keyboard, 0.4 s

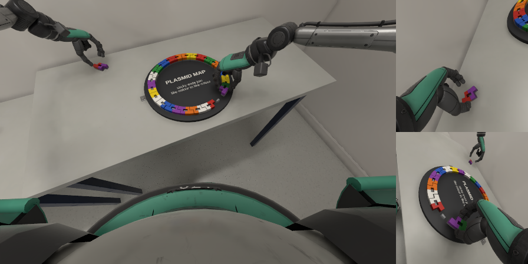R 102 395 387, 0 100 1, -91 -1 41, 25, tips 15 27 124, 24 67 125, 6 67 125, -10 42 56, -22 42 51. L -431 399 545, 0 100 0, -36 0 -93, 48, tips 14 -16 124, 24 -78 125, 6 -78 125, -10 -40 66, -21 -39 60. Base. Head -2 58. Camera 448, 0 90 44, 100 0 0

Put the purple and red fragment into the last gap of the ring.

R> x15 L> a1 f4 w1
